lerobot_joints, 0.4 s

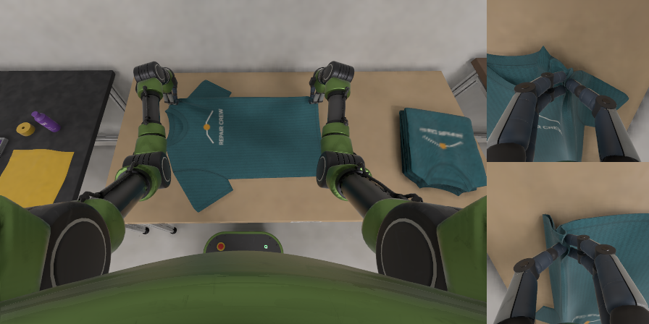R joints 9 31 66 13 -55 161, 731 -304 84, 7 0 -100, -99 -11 -7, 0, tips 0 -10 144, 12 4 146, -12 4 147. L joints 9 31 67 13 -55 160, 731 302 84, 7 0 -100, 99 -13 7, 0, tips 0 6 146, 12 -11 147, -12 -9 146. Torso joints 657. Base. Head 0 66. Camera 95 0 839, 40 0 -92, 0 -100 0
{"right_j1.pos": 9.2, "right_j2.pos": 31.0, "right_j3.pos": 66.5, "right_j4.pos": 12.9, "right_j5.pos": -55.2, "right_j6.pos": 160.8, "right_grip.pos": 0, "right_thumb_x.pos": 0.0, "right_thumb_y.pos": -9.9, "right_thumb_z.pos": 144.3, "right_index_x.pos": 11.5, "right_index_y.pos": 4.1, "right_index_z.pos": 146.1, "right_middle_x.pos": -11.5, "right_middle_y.pos": 4.0, "right_middle_z.pos": 146.5, "left_j1.pos": 9.1, "left_j2.pos": 30.7, "left_j3.pos": 66.8, "left_j4.pos": 13.3, "left_j5.pos": -55.0, "left_j6.pos": 160.0, "left_grip.pos": 0, "left_thumb_x.pos": 0.0, "left_thumb_y.pos": 5.5, "left_thumb_z.pos": 145.8, "left_index_x.pos": 11.5, "left_index_y.pos": -11.0, "left_index_z.pos": 146.9, "left_middle_x.pos": -11.5, "left_middle_y.pos": -9.4, "left_middle_z.pos": 146.0, "t1.pos": 657.2, "forward.pos": 0.0, "left.pos": 0.0, "turn_left.pos": 0.0, "pan.pos": 0.1, "tilt.pos": 66.0}

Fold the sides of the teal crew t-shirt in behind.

{"right_j1.pos": 9.5, "right_j2.pos": 31.1, "right_j3.pos": 73.9, "right_j4.pos": 12.9, "right_j5.pos": -59.9, "right_j6.pos": 161.9, "right_grip.pos": 0, "right_thumb_x.pos": 0.0, "right_thumb_y.pos": 11.6, "right_thumb_z.pos": 132.5, "right_index_x.pos": 11.5, "right_index_y.pos": -12.6, "right_index_z.pos": 137.1, "right_middle_x.pos": -11.5, "right_middle_y.pos": -14.4, "right_middle_z.pos": 137.0, "left_j1.pos": 9.5, "left_j2.pos": 30.6, "left_j3.pos": 74.5, "left_j4.pos": 13.7, "left_j5.pos": -59.6, "left_j6.pos": 161.1, "left_grip.pos": 0, "left_thumb_x.pos": 0.0, "left_thumb_y.pos": -19.3, "left_thumb_z.pos": 130.5, "left_index_x.pos": 11.5, "left_index_y.pos": 9.3, "left_index_z.pos": 137.3, "left_middle_x.pos": -11.5, "left_middle_y.pos": 6.4, "left_middle_z.pos": 138.3, "t1.pos": 657.2, "forward.pos": 0.0, "left.pos": -0.1, "turn_left.pos": 0.0, "pan.pos": 0.1, "tilt.pos": 66.0}
